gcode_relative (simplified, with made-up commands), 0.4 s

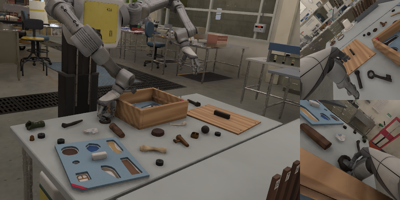R 392 -113 1, 1 -3 -100, -6 -100 3, 3, tips 18 38 120, 22 66 122, 7 47 72, -10 44 64. L 377 484 214, 0 0 -100, -100 0 0, 104, tips 9 10 133, 25 -112 135, 6 -113 135, -11 -113 131. Base. Camera 1472 -844 529, -69 66 -30, 66 74 10

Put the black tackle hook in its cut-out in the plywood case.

T1 G91 G1 X0.7 Y0.2 Z25.4 A0.0 B0.0 C0.0 S0.0
T1 M100 (thumb) 1.0 0.2 -0.4
T1 M100 (middle) 0.0 1.0 -2.9
T1 M100 (ring) -1.0 0.9 -1.9
T2 G91 G1 X0.4 Y-0.1 Z-0.2
